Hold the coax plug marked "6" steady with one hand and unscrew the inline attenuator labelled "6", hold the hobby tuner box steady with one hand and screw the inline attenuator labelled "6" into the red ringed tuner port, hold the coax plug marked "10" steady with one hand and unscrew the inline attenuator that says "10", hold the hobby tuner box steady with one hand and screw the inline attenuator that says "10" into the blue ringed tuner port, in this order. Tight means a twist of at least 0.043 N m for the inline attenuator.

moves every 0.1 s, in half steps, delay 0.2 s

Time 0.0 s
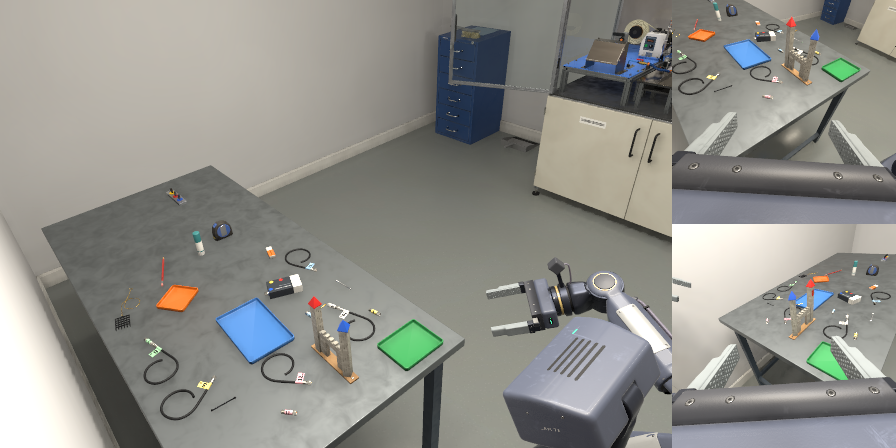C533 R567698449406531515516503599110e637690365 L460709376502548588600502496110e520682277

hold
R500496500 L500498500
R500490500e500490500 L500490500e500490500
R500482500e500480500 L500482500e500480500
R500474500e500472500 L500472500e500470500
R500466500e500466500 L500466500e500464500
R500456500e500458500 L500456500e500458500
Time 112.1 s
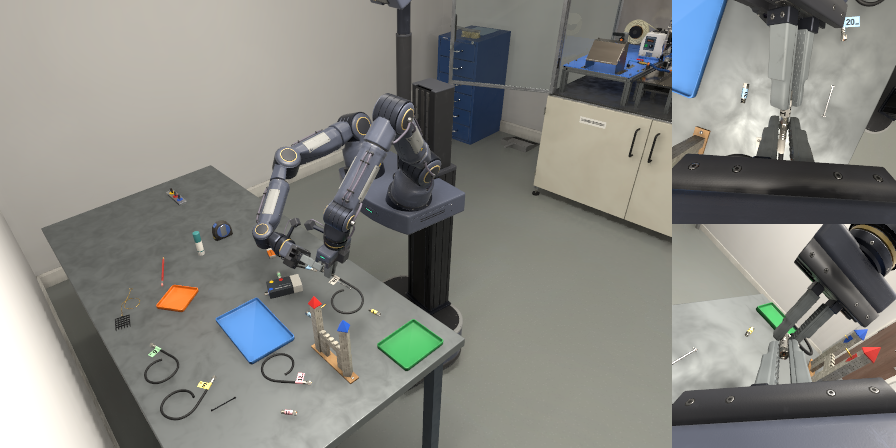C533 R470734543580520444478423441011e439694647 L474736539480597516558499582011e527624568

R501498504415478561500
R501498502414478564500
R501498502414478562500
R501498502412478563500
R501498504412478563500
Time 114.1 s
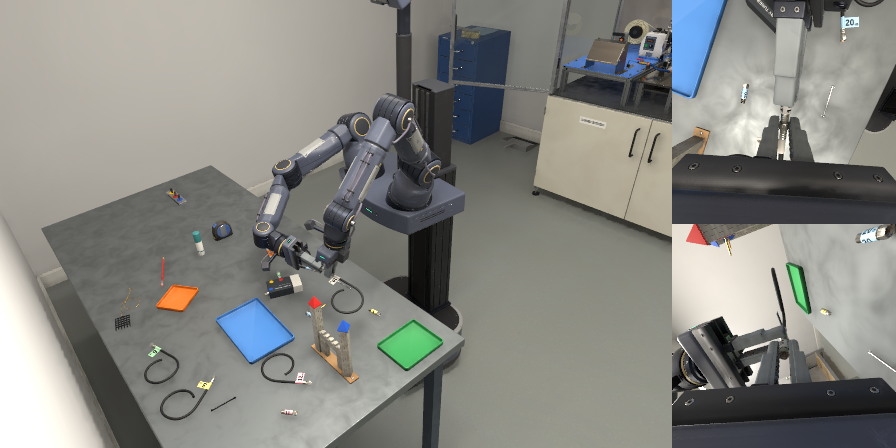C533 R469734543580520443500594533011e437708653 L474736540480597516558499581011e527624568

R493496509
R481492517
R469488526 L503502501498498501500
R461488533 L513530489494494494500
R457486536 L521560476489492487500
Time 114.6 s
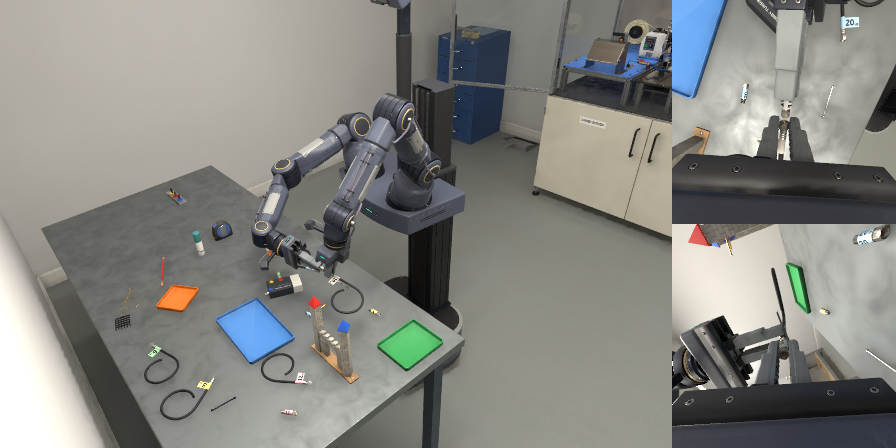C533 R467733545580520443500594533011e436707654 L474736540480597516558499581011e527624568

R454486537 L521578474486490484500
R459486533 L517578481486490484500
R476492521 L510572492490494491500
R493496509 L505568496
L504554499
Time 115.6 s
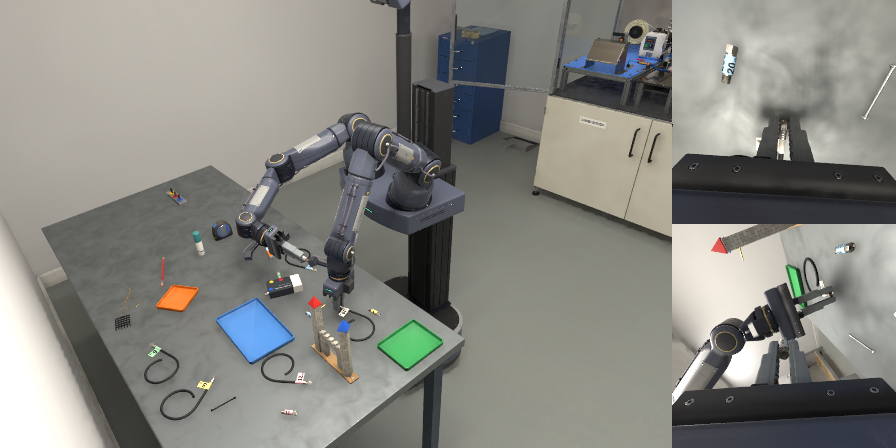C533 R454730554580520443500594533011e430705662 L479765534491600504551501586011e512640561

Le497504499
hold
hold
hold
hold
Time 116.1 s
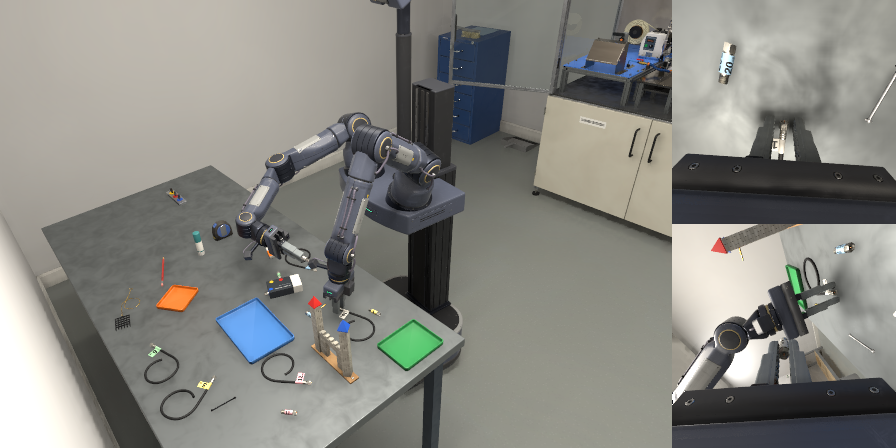C533 R454730554580520443500594533011e430705662 L479767534491600505550501587023e512641560

R493492530499494496500 L501484502
R485488554498490494500 L503468501
R481484566498488494500 L503448503
R483486565498488494500 L502434506500498500540
R484486565497488492500e488514532 L489432512499488503540
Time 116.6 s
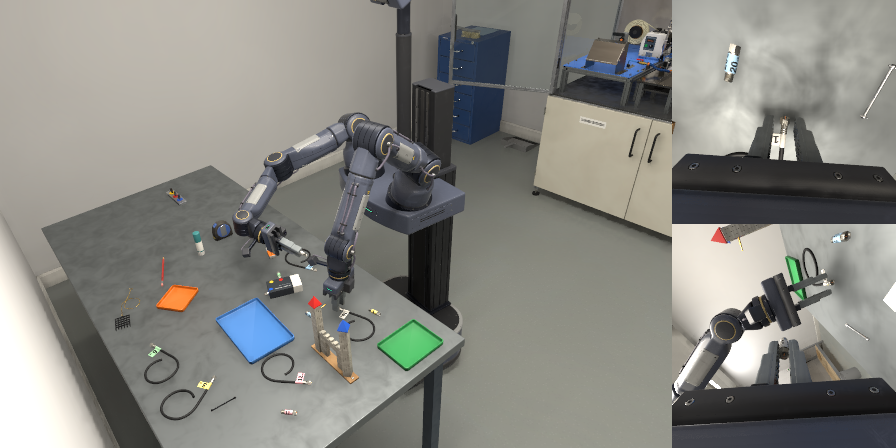C533 R452729561583518446501595533011e429705665 L479763534491600504550501587023e513639562

R483486565497488492500 L476442523498474505540
R483486565497488492500 L462462537499468509540
R483486565497488492500 L452482544499466509540
R483486565497488492500 L448494550499466509540
R484486563498488494500 L448498550499466509530
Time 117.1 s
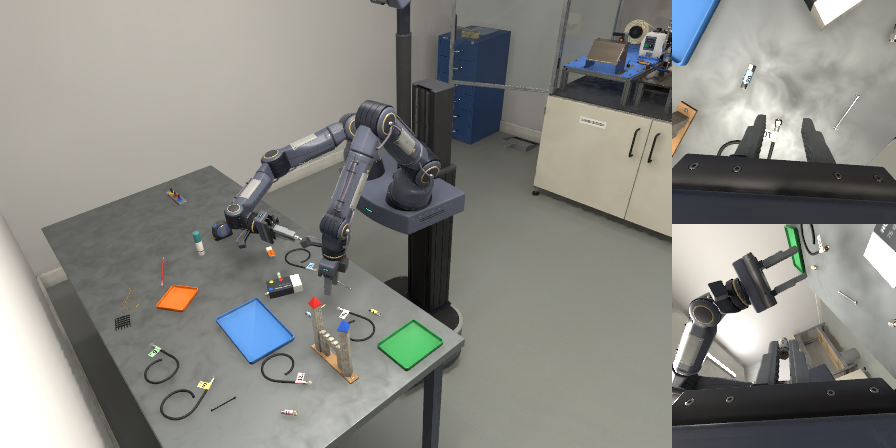C533 R447725578589511455504595531011e424707675 L473749539486599501533504594049e516629571

R484486563498488494500 L450500551501466510500
R484486558498488494500 L448500550502468512500
R492490537499492496500 L449498549502468512500
R498496513 L449498549501468510500
L448498550502468512500
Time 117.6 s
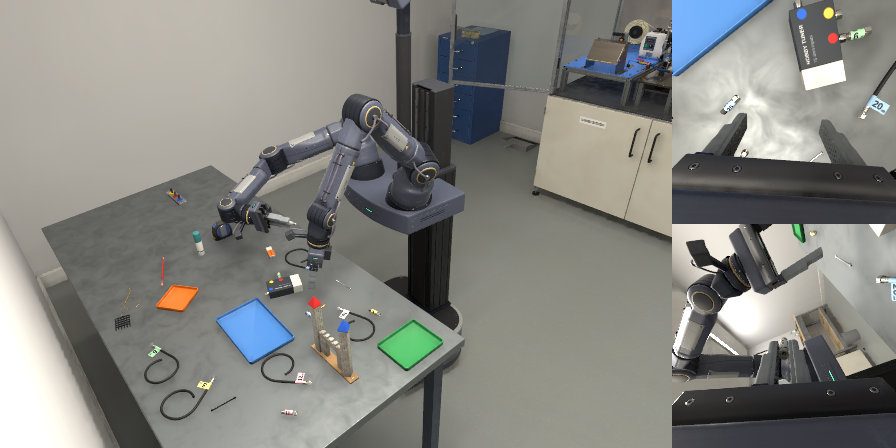C533 R442722593593506464506595530011e422707684 L460749551478598496504505600086e507627581

L449500549504470511500
L462500537503476509500
L473498526503482508500
L488498513
L498498505501498502500
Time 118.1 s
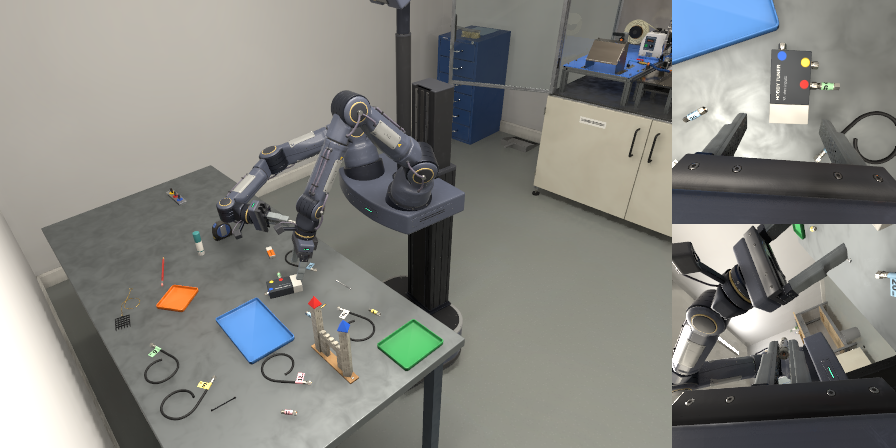C533 R441722594594505465506595530011e422707684 L445749564470595491474501597086e499628593

hold
hold
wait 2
R502500499
hold
hold
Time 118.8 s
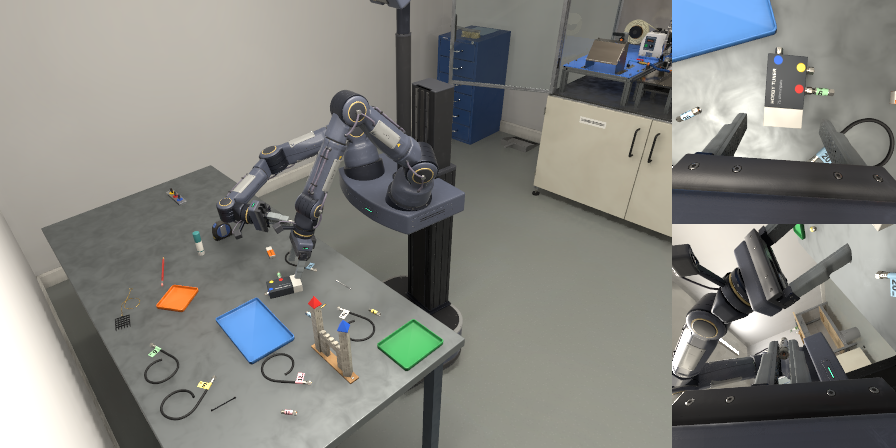C533 R441722594594505465506595530011e422707684 L444749565469595491472500596086e499628594

R503498501
hold
L500502500500500500490
L496518499
L491536499498498501500
L486544496
L486546496
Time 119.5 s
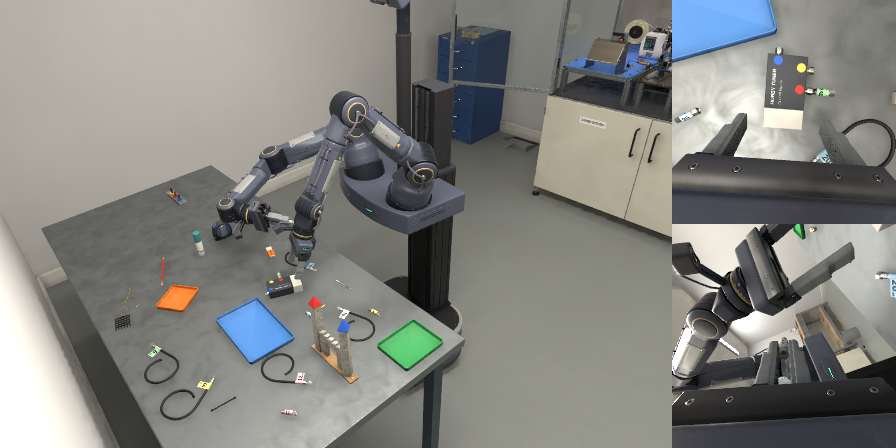C533 R441722594594505465506595530011e422707684 L444751565469595491472500596086e497629593

L486544496501500502500
L488544496
L490534497
L496520499
L498506501
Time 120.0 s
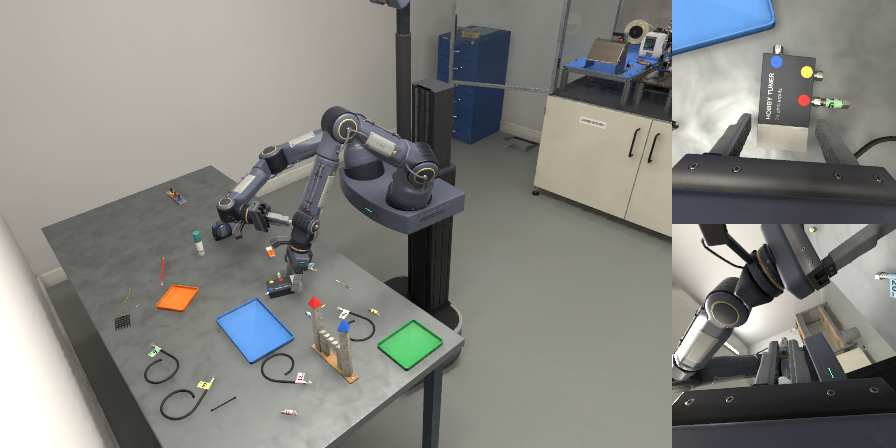C533 R441722594594505465506595530011e422707684 L440763563469595490471500596076e490639589

hold
hold
L502500499500500500460
L502500499500500500460
L503498501500500500460
L503498501500500500460
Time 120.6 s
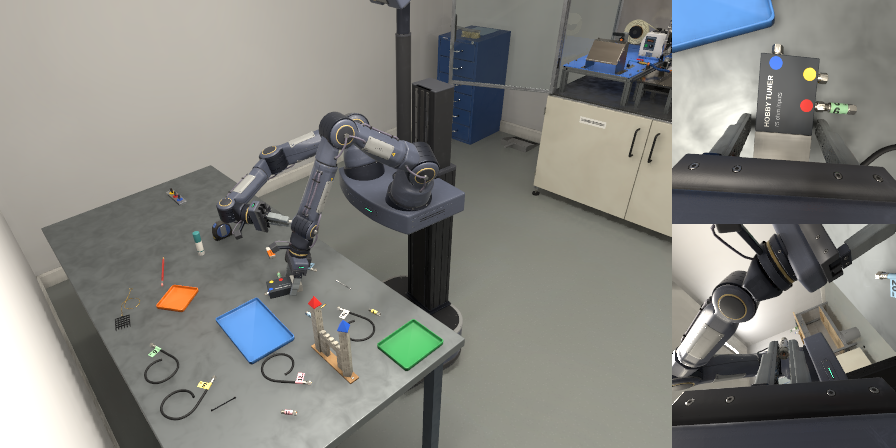C533 R441722594594505465506595530011e422707684 L439766563469595490471500596076e489641588

L501498502500500500460
L501498502500500500490
L503498501500500500490
L502498499500500500490
hold
hold
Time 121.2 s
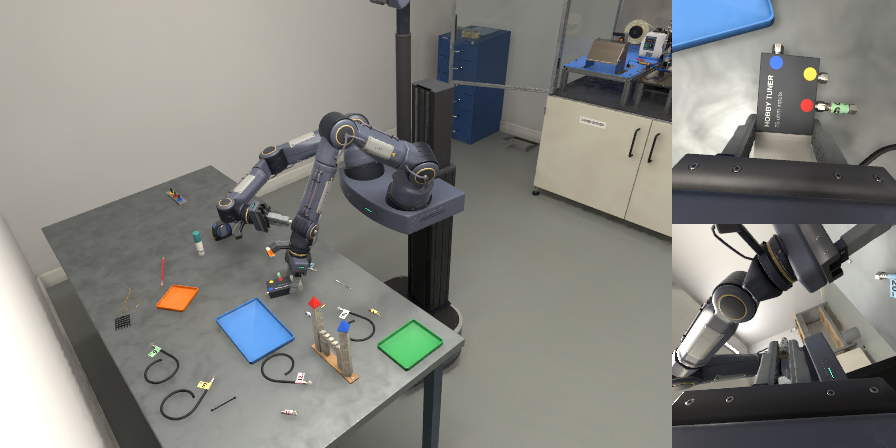C533 R441722594594505465506595530011e422707684 L439766563469595491471500596060e489641588

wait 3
L503484501
L503468501
L501448502e520466514
L505430502498502501500e530456519
L520416510500512500500e547442513
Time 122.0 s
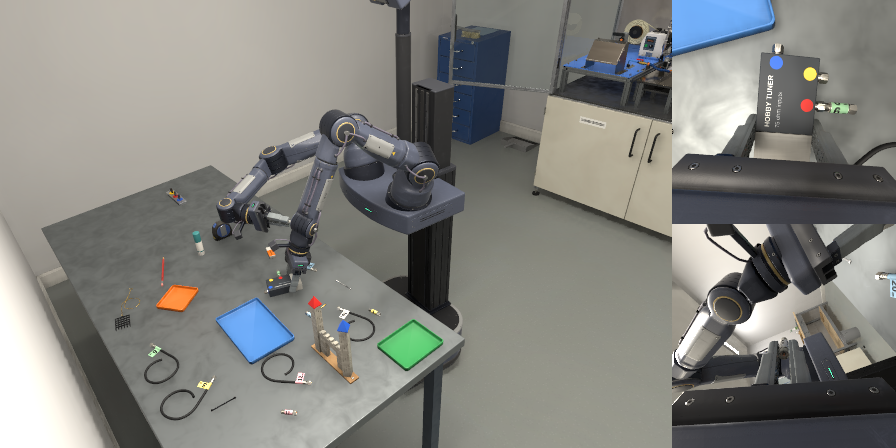C533 R441722594594505465506595530011e422707684 L439763563469595491471500596060e490639589

L540416518501524502500e566436500
L564430524501532502500e578440486
L580448534500532500500e584448479
L587456536500530500500e588454480
L589458537501532502500e593458482
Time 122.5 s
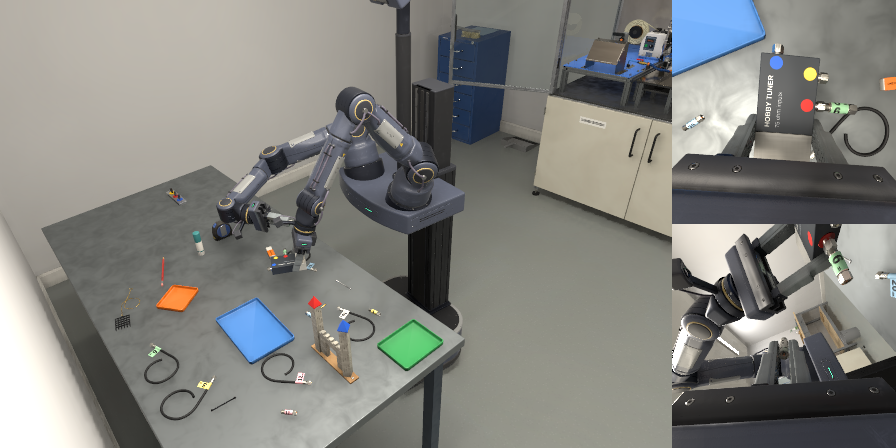C533 R441722594594505465506595530011e422707684 L447744567467594496487500599060e505624591

L591458536501532502500
L592456538501532504500
L590456539501532504500
R508498499 L585460536501532504500
R540500486 L562472525501526502500
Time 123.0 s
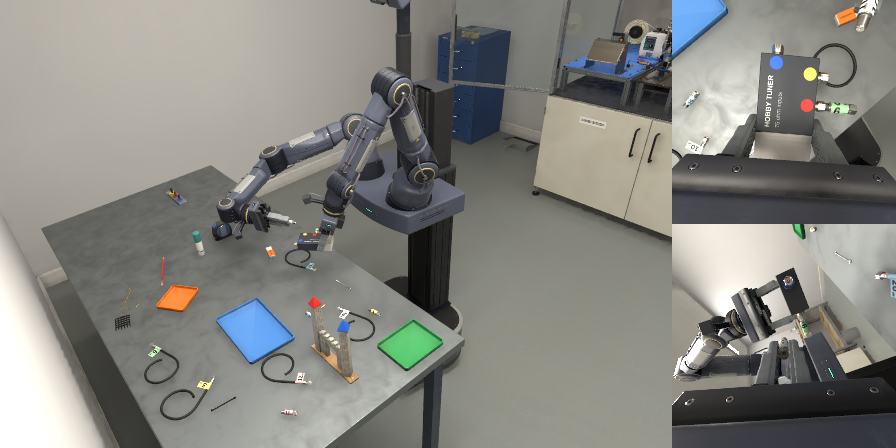C533 R441722594594505465506595530011e422707684 L470733576465594505515500599060e532612587

R570504476 L534484513499518503500
R562504478 L513492506
R533500491
R512500498
R504500501
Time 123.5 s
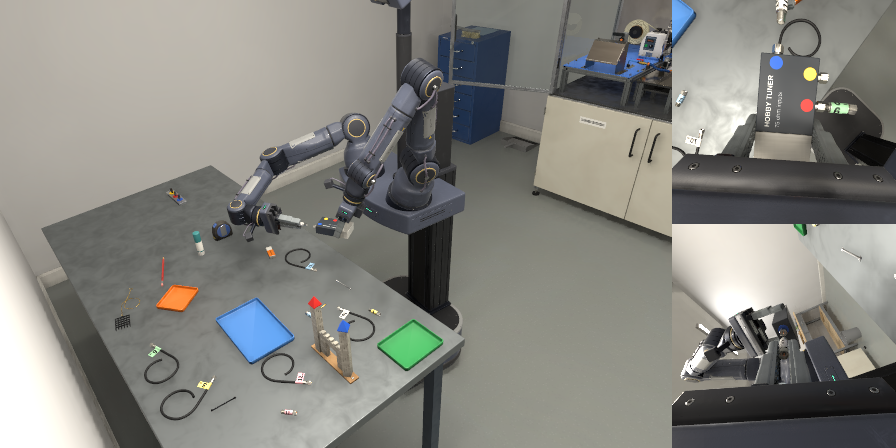C533 R452723590594505465506595530011e422709684 L483726582465593512535501594060e549609588

hold
hold
hold
R506498498
R509498495
R511498496
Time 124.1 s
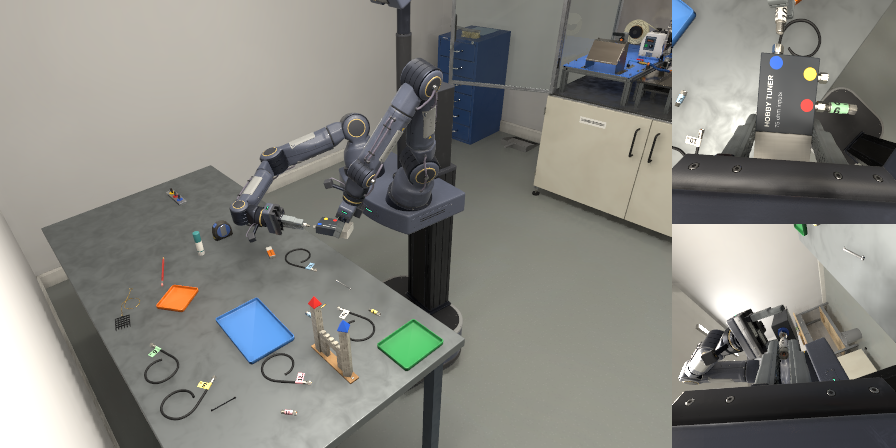C533 R454723590594505465506595530011e422709684 L483726582465593512535501594060e549609588

R510498499
R508498499
R506500500499500498500
R507500502
R505498502
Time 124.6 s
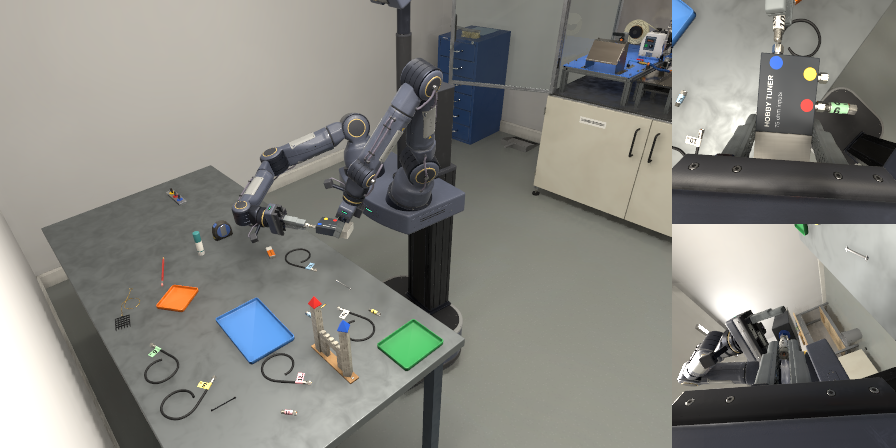C533 R456723588594505465506595530011e422709684 L483726582465593512535501594060e549609588

R504498501
hold
hold
R503498501
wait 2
R503498501
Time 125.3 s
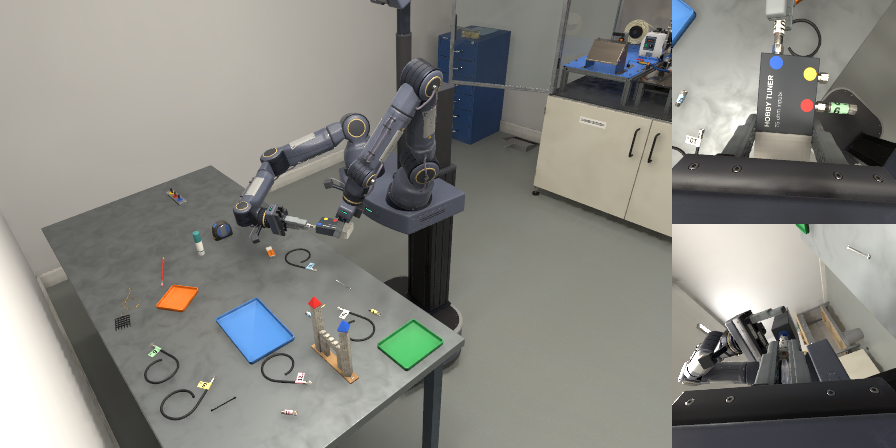C533 R457723588594504465507595530011e422709684 L483726582465593512535501594060e549609588

R504498501
hold
R504498501506500498500
R504498501542502486500
R503498501579504470500
R503498501593504463500
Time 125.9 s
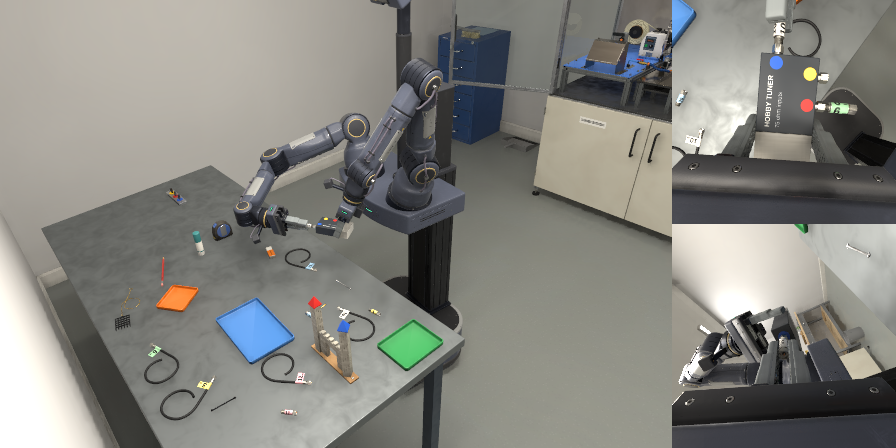C533 R457723588594504465509593535011e422709683 L483726582465593512535501594060e549609588

R503498501595504463500
R503498501599504461500
R503498501598504464500
R503498501598504464500
R503498501601504461500
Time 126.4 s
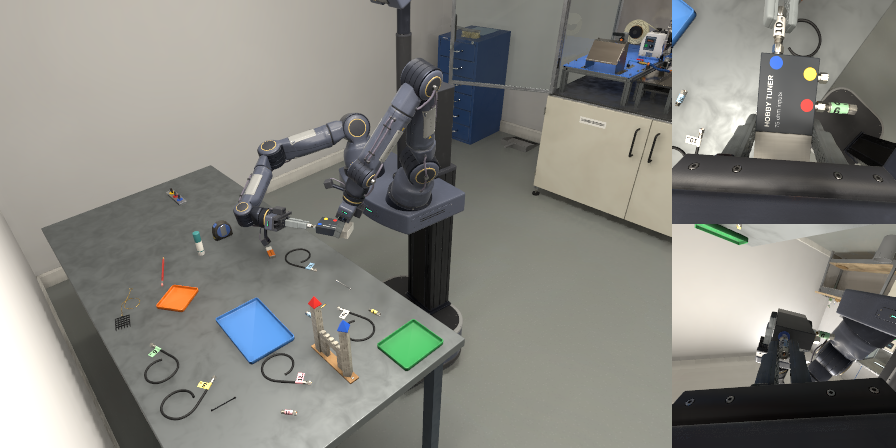C533 R457723588594504465533526591011e421701682 L483726582465593512534501594060e549609588

R503498501597504462500
R503498501597504462500
R503498501599504461500
R503498501599504461500
R503498501599504461500
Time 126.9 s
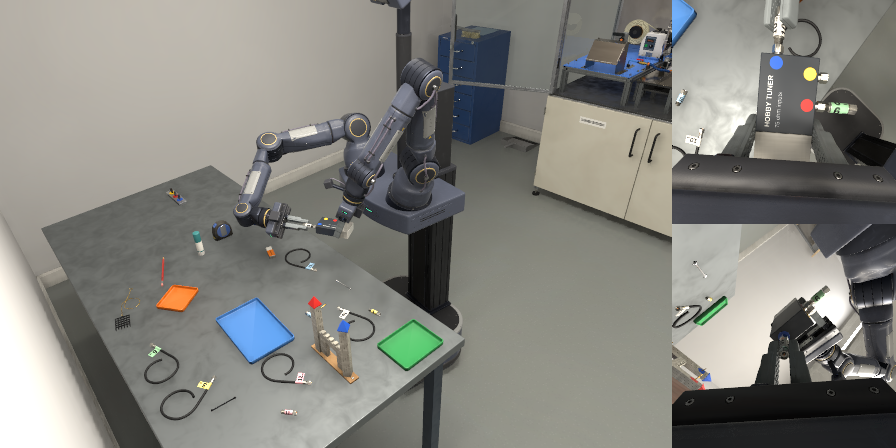C533 R457723588594504465528433569011e421691679 L483726582465593512534501594060e549609588

R503498501597502462500
R503498501599502461500
R503498501599504461500
R501498502597504462500
R501498502597504462500
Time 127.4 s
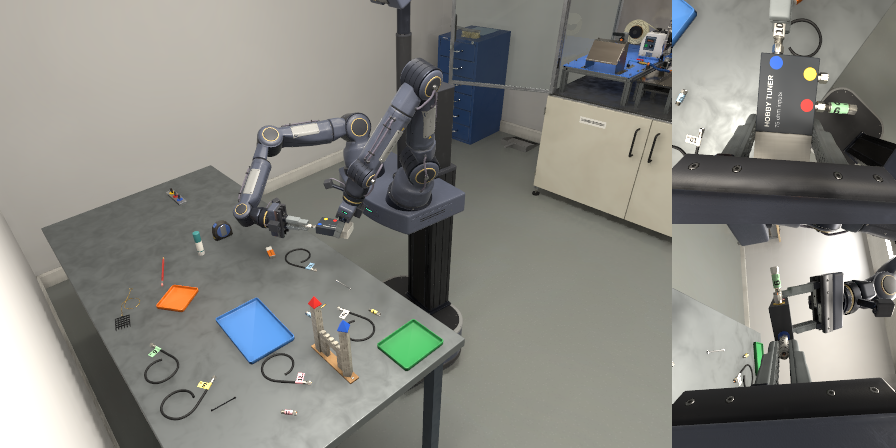C533 R457723588594504465498401484011e423683674 L483726582465593511534501594060e549609589

R499498503599504461500
R499498503597504462500
R499498503599504461500
R499498503598504464500
R499498503599504463500
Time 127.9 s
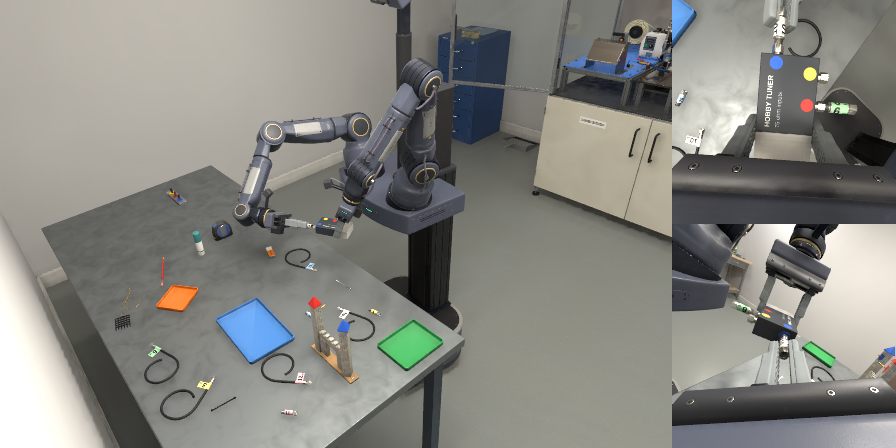C533 R457723588594504465470458414011e425677669 L483726582465593512534501594060e549609588

R497498503597506462500
R497500503595506463500
R497500503599504463500
R497498503598504464500
R497498503592504466500
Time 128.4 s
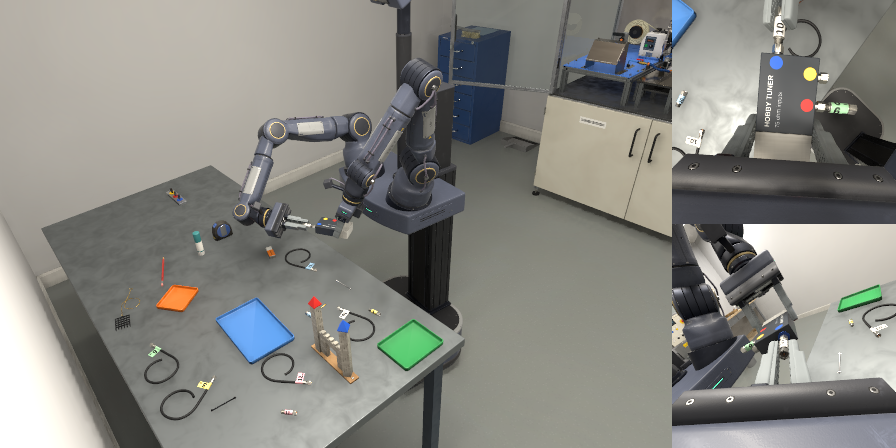C533 R457723588593504465468552421011e428672665 L483726582465593512535501594060e549609588

R498500505558502478500
hold
hold
hold
R501500502
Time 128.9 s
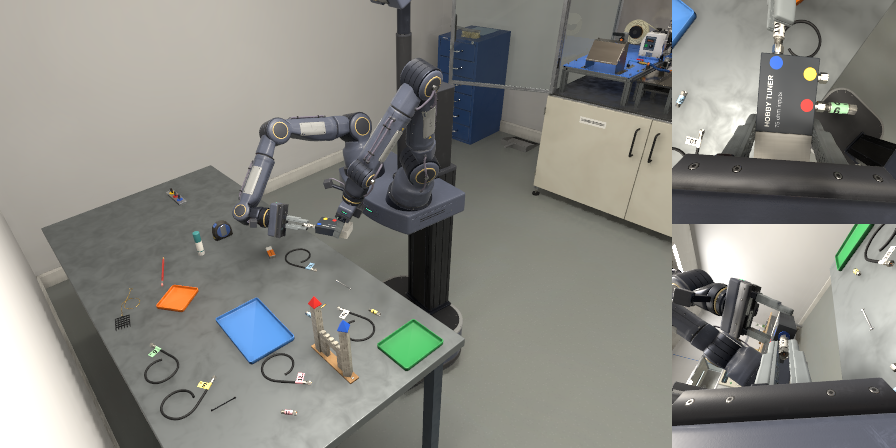C533 R457723588594504465481590461011e431670661 L483726582465593512535501594060e549609588

R503500501500500500510
R503500501500500500508
hold
hold
R501498504492500503500
R501498504457498517500
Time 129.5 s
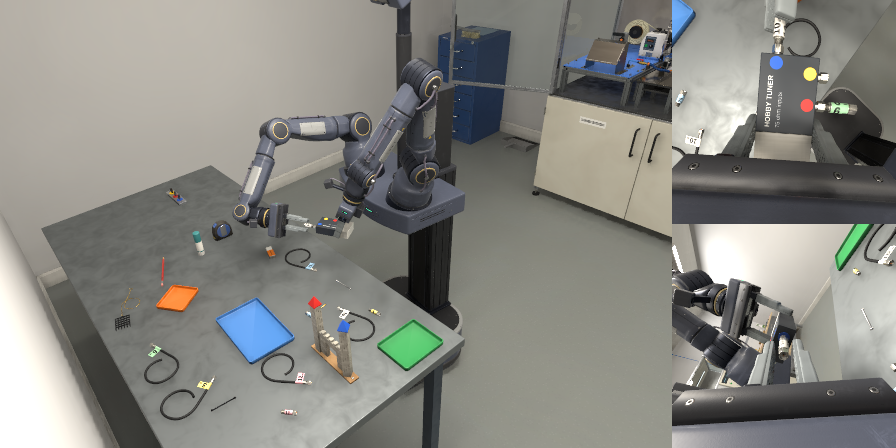C533 R457723588594504465481590462019e431670661 L483726582465593512535501594060e549609588

R503498501420496532500
R503500501403496538500
R501500502399494539500
R501498504401494539500
R501498502399496539500
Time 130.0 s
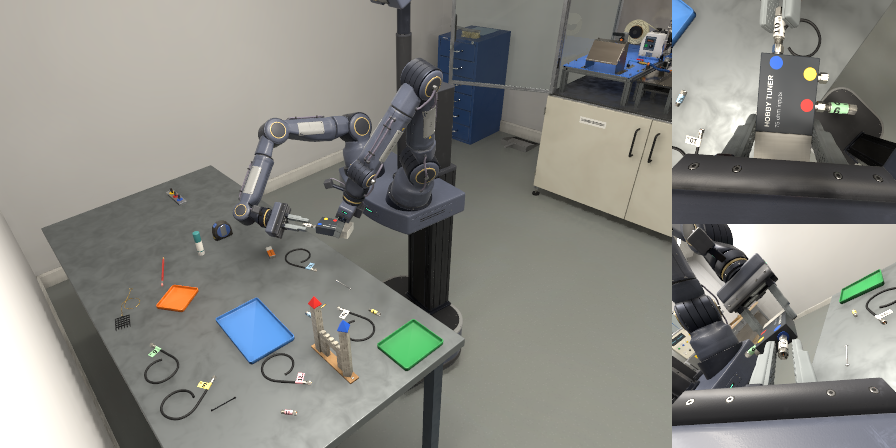C533 R457723588593504465467548419019e429671664 L483726582465593512535501594060e549609588

R501498502399496539500
R501498502401496539500
R501498502399496539500
R503500503401494539500
R503500503399494539500
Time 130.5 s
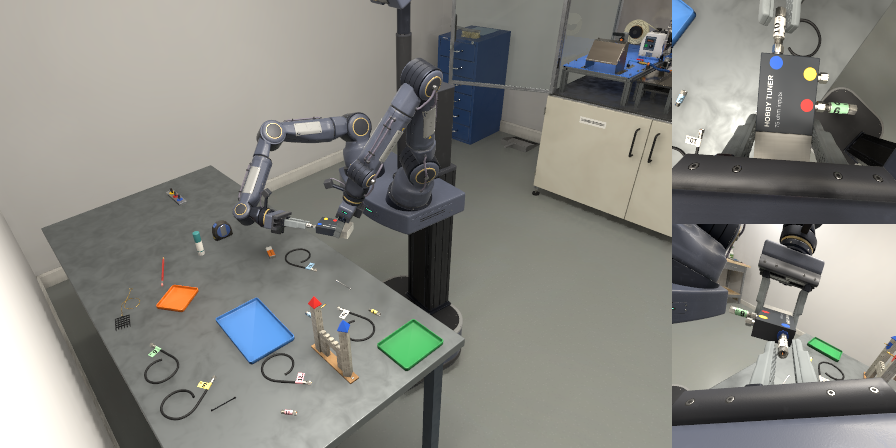C533 R457723588593504464471452418019e425676669 L483726582465593512535501594060e549609588

R501498502397496540500
R501498502397496540500
R501498502401496539500
R501498502401496539500
R501498502399496539500
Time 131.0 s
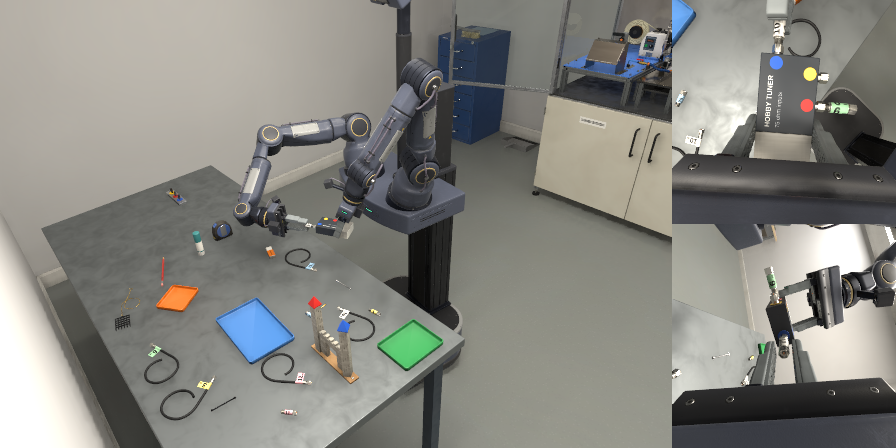C533 R457723588593504465502400493019e423682674 L483726582465593512535501594060e549609588

R503498501401494539500
R501498502399496539500
R501500502401496539500e497538516
R501498504401496539500
R503498501397496540500
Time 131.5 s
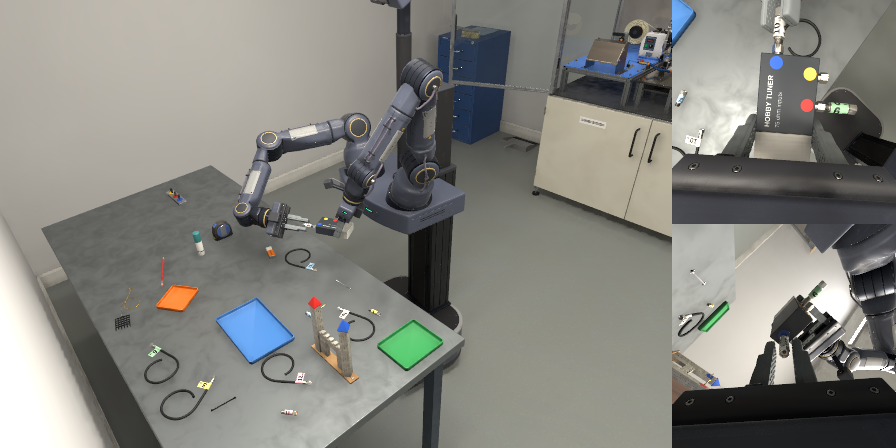C533 R457723588593504465531441575019e421690679 L483726582465593512535501594060e549609588

R503498501399496539500
R501500502399496539500
R501500502401496539500
R503498501399496539500
R503498501407496537500
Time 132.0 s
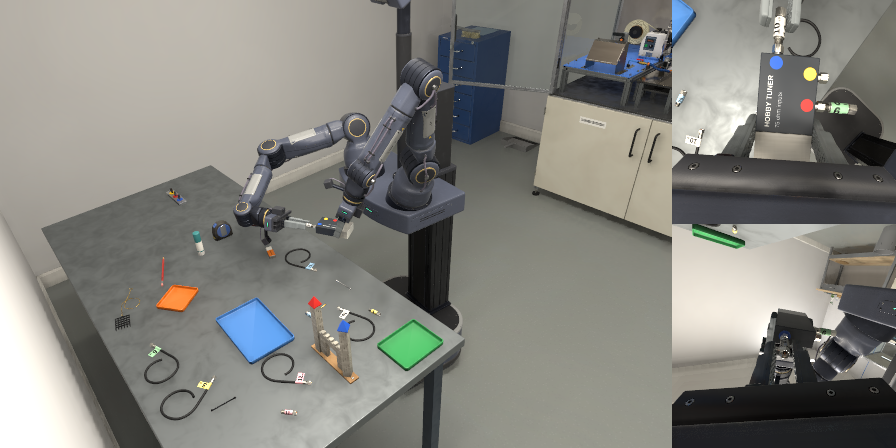C533 R457723588594504465531538587019e421700682 L483726582465593512535501594060e549609588

R503498501442498522500
R501498502480500509500
hold
R501500502500500500481
hold
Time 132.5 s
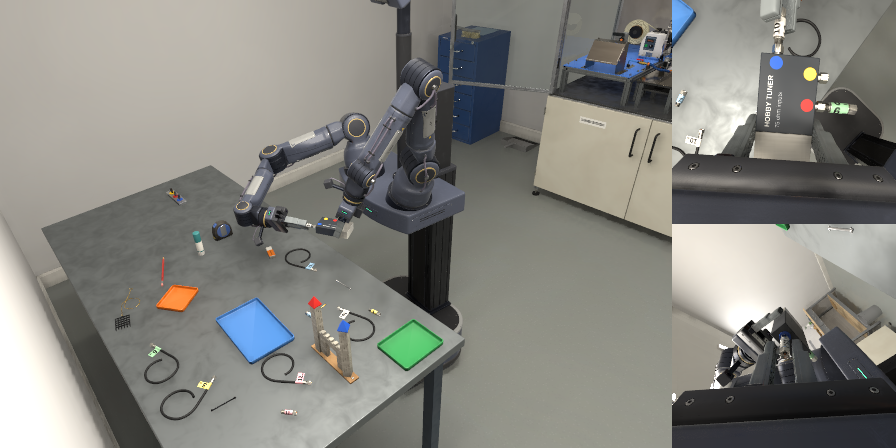C533 R457723588594504465517582554019e422706683 L483726582465593512535501594060e549609588

R503498501
hold
hold
hold
hold
hold
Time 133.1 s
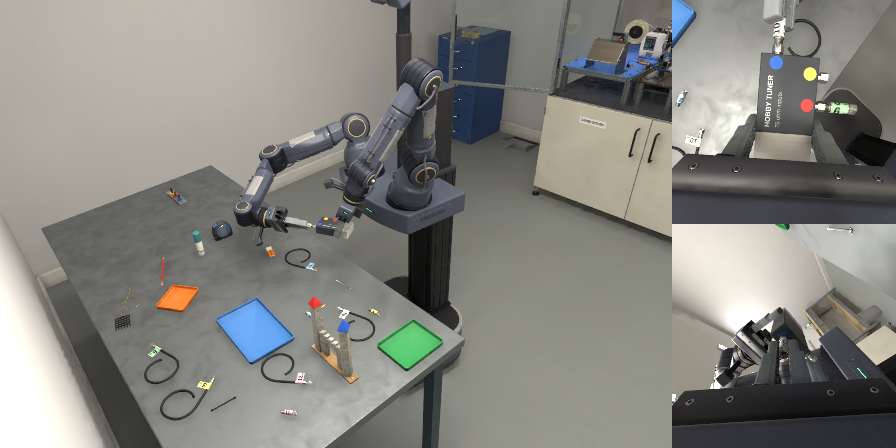C533 R457723588594504465517582554011e422706683 L483726582465593512535501594060e549609588

R503498501541502484500
R503498501582504467500
R503498501597504462500
R503498501597504462500
R503498501599504461500
R503498501597504462500
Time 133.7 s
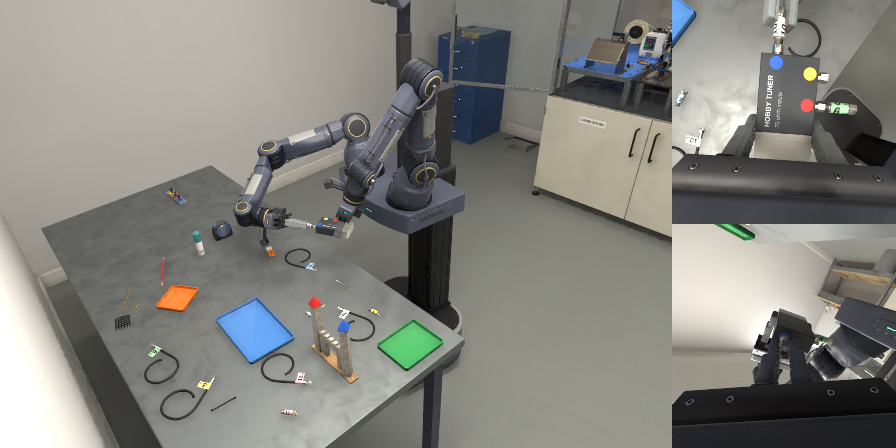C533 R457723588594504465532534588011e421701682 L483726582465593512535501594060e549609588

R503496501599504461500
R503496501597504462500
R503498501597504462500
R503498501599504461500
R503498501599504461500
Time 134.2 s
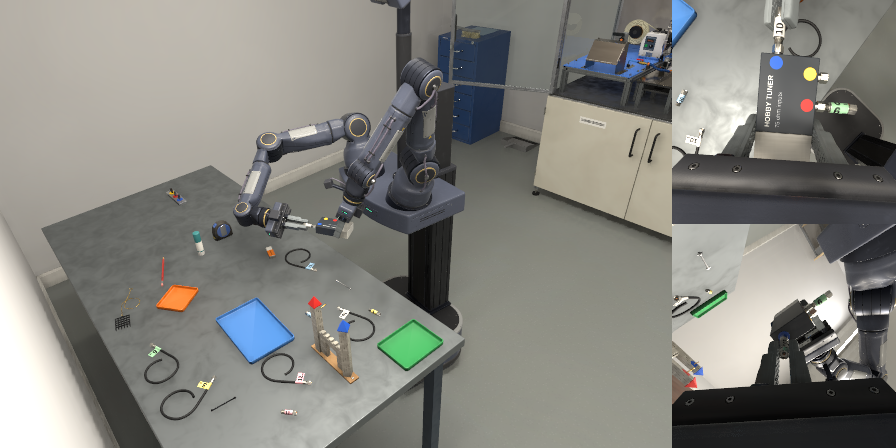C533 R457723588594504465532449580011e421692679 L483726582465593512534501594060e549609588

R503498501597504462500
R503498501599504461500
R501498502599504461500
R503498501599504461500
R503498501599504461500
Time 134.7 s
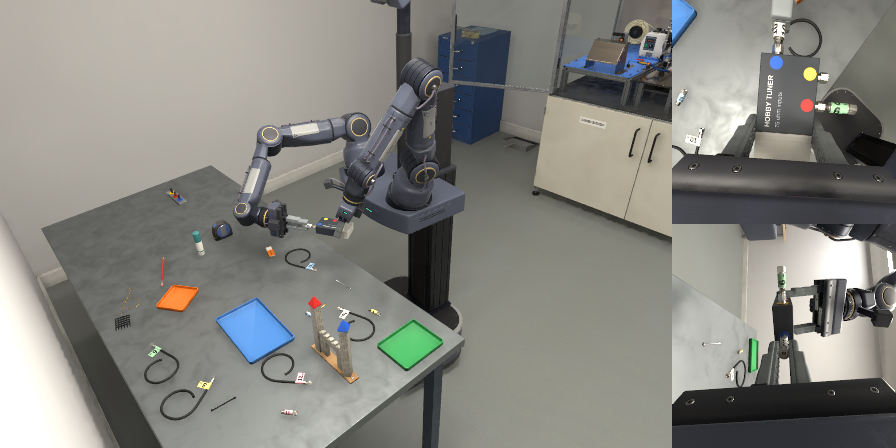C533 R457723588594504465502400494011e422683675 L483726582465593511534501594060e549609588

R503498501597504462500
R503498501599504461500
R501498502599506461500 L501496504501502502500
R501498502599506461500
R503500501601504461500
